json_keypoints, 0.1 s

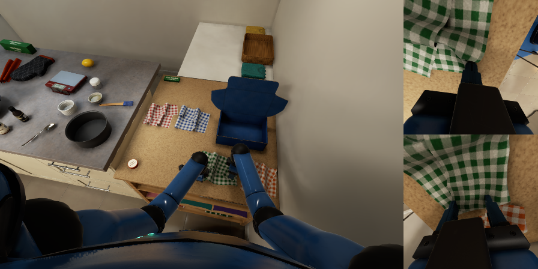R 493 -116 25, 0 0 -100, 97 -26 0, 60. L 439 59 13, 0 0 -100, -100 9 0, 1. Base. Head 7 56. Camera 99 9 944, 55 7 -83, 12 -99 0
{"right": {"points": [493.7, -116.0, 145.4, 454.8, -105.6, 25.5, 532.1, -126.2, 25.3]}, "left": {"points": [438.3, 58.8, 133.3, 428.1, 59.8, 13.2, 449.5, 57.8, 13.3]}, "base": [0.0, 0.0, 0.000], "head": [0.120, 0.979]}

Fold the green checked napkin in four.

{"right": {"points": [494.3, -116.7, 139.8, 455.3, -105.4, 20.0, 532.4, -126.5, 19.5]}, "left": {"points": [438.5, 58.9, 130.1, 428.7, 59.7, 10.0, 449.1, 57.8, 10.1]}}
